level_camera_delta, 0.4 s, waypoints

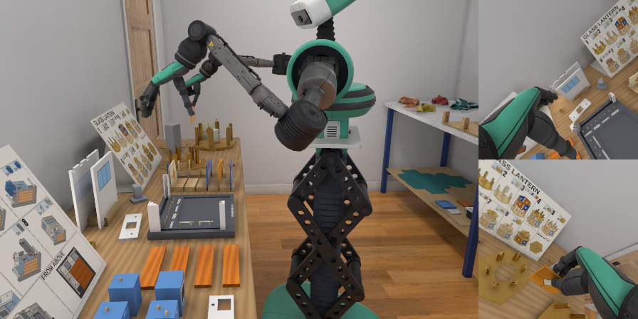R -215 262 1708, -4 100 1, -100 -4 5, 0, tips 15 40 125, 24 54 125, 5 53 126, -10 38 59, -22 41 51. L -190 177 1017, 1 100 -1, 100 -1 -9, 96, tips 15 12 123, 21 -106 124, 4 -106 125, -13 -107 122, -28 -104 102. Base. Camera 513, -1 30 96, 100 2 0

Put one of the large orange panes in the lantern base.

R498499642501500501500t502522491i498491496m500489494r500501500l500500500 L500500500 B500500500
